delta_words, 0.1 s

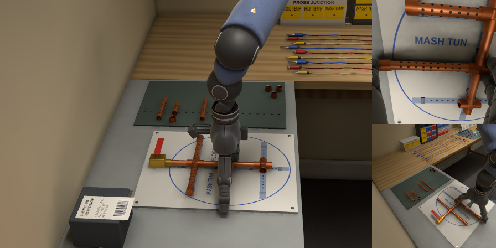R 55 883 1196, 1 100 6, 12 -6 99, 152, tips 0 -97 174, 15 96 175, -15 96 175. Base. Camera 913, -3 52 85, 100 5 0

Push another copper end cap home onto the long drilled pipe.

R up 1 away 3 tipaway 0 close 1t500514505i500489504m500490503 B500500500
